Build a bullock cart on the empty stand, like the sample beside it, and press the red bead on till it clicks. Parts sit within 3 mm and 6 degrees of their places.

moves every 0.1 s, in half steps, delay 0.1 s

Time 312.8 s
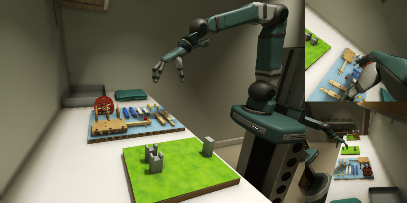C518 R514528409500600499402500481096t515488623i521606624m504606625e627458437

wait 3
Re497492500
R500502500e496486498
Re496482498
Re494480500
Re493476498
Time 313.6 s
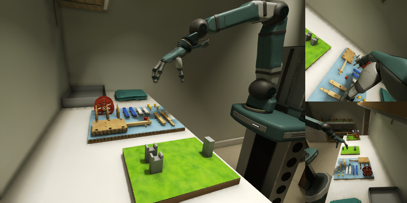C518 R514528409500600499402500481096t515488623i521606624m504606625e626455437

Re493474498
Re490470498
Re490468498
Re487466498
Re486464497
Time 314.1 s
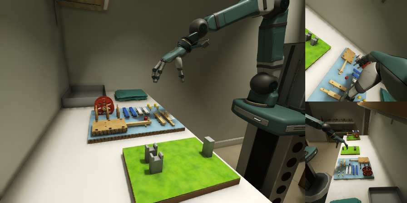C518 R514528409500600499402500481096t515488623i521606624m504606625e623446436

Re485460498
Re483460496
Re482460495
Re480462496
Re480462496
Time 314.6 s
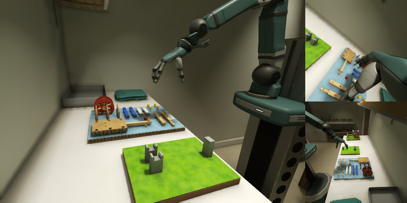C518 R514528409500600499402500481096t515488623i521606624m504606625e619436435

Re479462495
Re478462496
Re478462496
Re476464495
Re476464495
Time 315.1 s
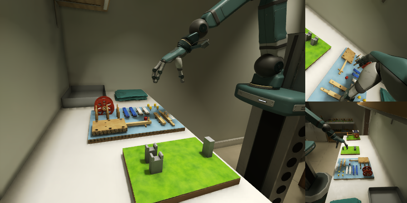C518 R514528409500600499402500481096t515488623i521606624m504606625e613426434

Re473466495
Re473466495
Re473466495
Re473468495
Re473470495
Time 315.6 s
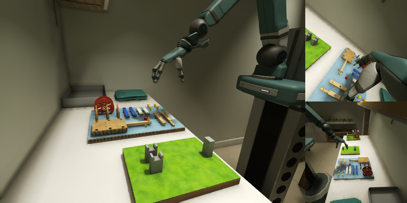C518 R514528409500600499402500481096t515488623i521606624m504606625e608419433

Re473472495
R500498500e479476495
Re483482496
Re486486497
Re487488498
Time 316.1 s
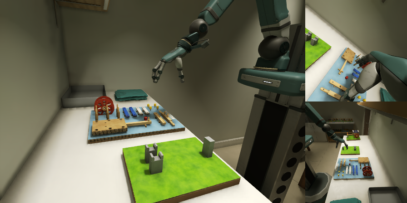C518 R514528409500600499402500481096t515488623i521606624m504606625e601412432

hold
Re494494500
hold
hold
hold
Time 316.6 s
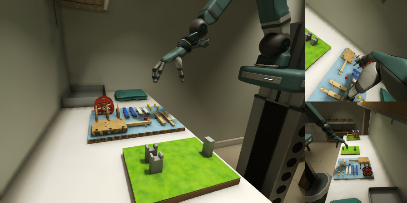C518 R514528409500600499402500481096t515488623i521606624m504606625e599410431

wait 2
Ri498500500m500487500
Ri496500500m500461491
Ri495500500m501444468
Rm502455454
Ri498500500m502478461
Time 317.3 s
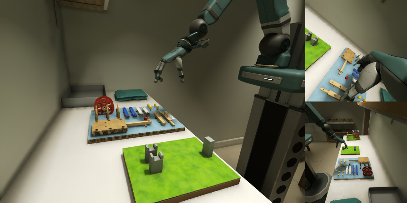C518 R514528409500600499402500481077t515488623i517605624m505555605e599410431

hold
Rm500499493
Rm500500498
R503500497t500509501i500491501
R506502489500498500500t500512501i500489501
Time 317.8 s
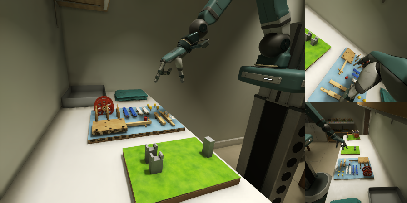C518 R514528409500600499402500481071t515488623i516605624m506544575e599410431

R514506477500494500500t500515501i500486501
R525512459500490500500t500512500i500487500
R537518445500486500500t500512500i500487500
R549522429500480500500t500513500i500488500
R559524419500478500500t500512500i500488500
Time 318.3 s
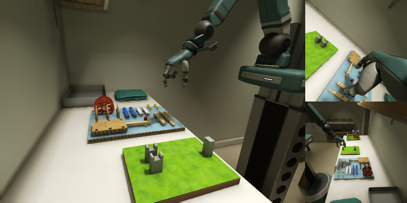C518 R522532398500600499405500470036t515511624i516581625m506544575e600410427

R566526418500476500500t500510500i500488500
R570528420500476500500t500509500i500488500
R573528423500476500500t500509500i500495500
R576528426500476500500t500508500i499496500
R581528429499476499500t500505499i500493499m500500499
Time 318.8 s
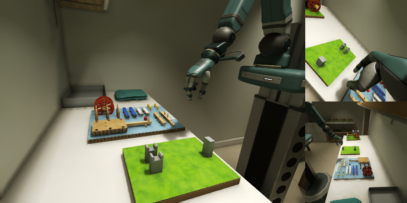C518 R538538380500600500412500452016t515524625i516568625m506544575e601411421

R585528433499476499500t500501500i500498500
R589528438500474500500t500507498i501493498
R590528442500474500500t500501500i500502500
R593530448499474499500m500500501
R597530452499474499500
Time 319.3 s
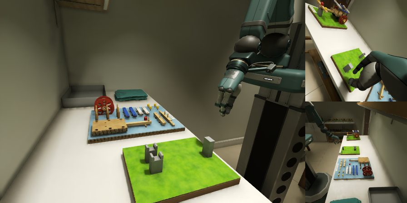C518 R560546365500600500426500433008t515530624i516563625m506544574e604412411

R598530456499474499500
R594528463500474500500
R585526471500478500500
R570522479499482499500
R553516487499488499500
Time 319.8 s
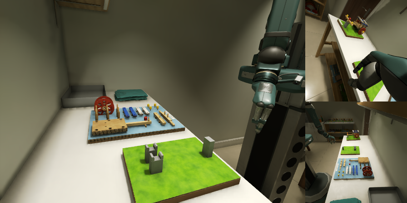C518 R584554355500600500443500418010t515529624i516565625m506544575e609416399

R534510490500492500500
R517504495500496500500
hold
hold
hold
B501500498
